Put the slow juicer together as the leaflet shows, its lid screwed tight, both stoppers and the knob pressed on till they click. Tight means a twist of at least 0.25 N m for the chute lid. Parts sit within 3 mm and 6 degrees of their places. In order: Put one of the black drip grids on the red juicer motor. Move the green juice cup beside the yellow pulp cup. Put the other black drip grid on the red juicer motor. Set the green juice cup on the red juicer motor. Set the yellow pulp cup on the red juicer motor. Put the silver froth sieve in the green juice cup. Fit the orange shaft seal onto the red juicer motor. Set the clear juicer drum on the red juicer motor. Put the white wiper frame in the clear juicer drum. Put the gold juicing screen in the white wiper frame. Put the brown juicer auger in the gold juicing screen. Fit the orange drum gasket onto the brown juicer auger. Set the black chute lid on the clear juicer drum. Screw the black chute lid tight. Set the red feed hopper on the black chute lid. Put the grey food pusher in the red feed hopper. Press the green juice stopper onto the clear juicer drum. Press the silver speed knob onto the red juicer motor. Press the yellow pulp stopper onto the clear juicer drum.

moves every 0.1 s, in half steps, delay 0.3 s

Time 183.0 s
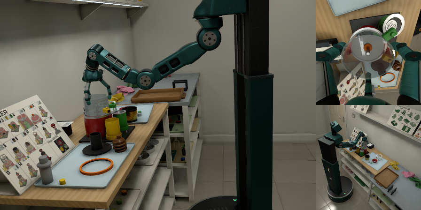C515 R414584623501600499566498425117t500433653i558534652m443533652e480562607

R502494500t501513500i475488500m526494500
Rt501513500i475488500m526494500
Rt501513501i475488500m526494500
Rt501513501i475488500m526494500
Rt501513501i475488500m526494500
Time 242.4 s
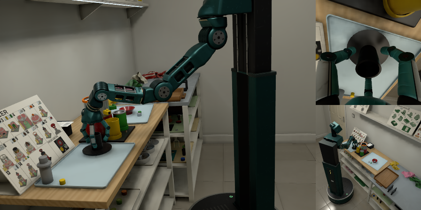C515 R419622570500600500589500455070t500456652i537522652m463521653e496573584

hold
Rt500505500i496498500m505497500
hold
Rt500505500i496498500
Rt500505500i496498500m505497500
Rt500505500i496498500m505497500
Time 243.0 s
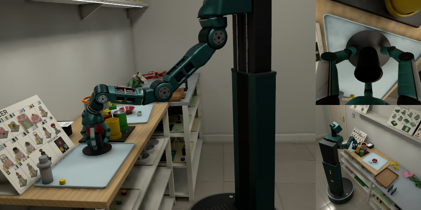C515 R419623570500600500590500455066t500459652i536521652m465520653e497573584

Rt500505500i496498500m505497500
Rt500505500i496498500m505497500
Rt500505500i496498500m505497500
Rt500505500i496498500m500500499
Rt500501500i499499500m503498499
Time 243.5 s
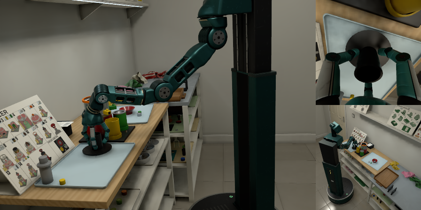C515 R419623570500600500590500455051t500466652i530518652m472516653e497573584

Rt500506498i493496498m509495497
Rt500510496i487493495m515491494
Rt500513495i484491493m517490493
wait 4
R500498500
R500484500
R500464500
R499440504502502500500
R498416512502506500500
